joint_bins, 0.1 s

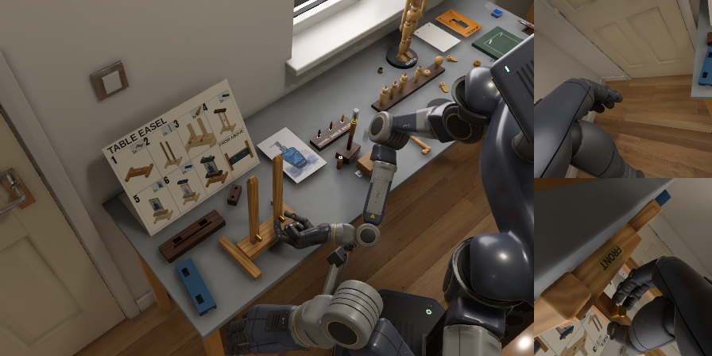R joints 37 39 -132 84 -58 -79 18, 480 -90 76, 84 -54 4, 53 82 -21, 21, tips 15 29 124, 24 65 125, 6 65 125, -10 42 58, -22 40 53. L joints 81 89 -49 106 85 -96 22, 421 365 427, 0 0 -100, -100 0 0, 96, tips 15 12 123, 21 -106 124, 4 -106 125, -13 -107 122, -28 -104 102. Torso joints 626. Base. Camera 363 648 1268, 13 -59 -80, -98 -21 0

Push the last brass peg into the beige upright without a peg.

128 128 128 128 128 128 128 82 128 128 128 128 128 128 128 128 128 128 128 128 129 127 131 128 128 128 128 128 128 128 255 128 128 128 128 128 128 128 128 128 128 128 128 128 128 128 128 128 128 128
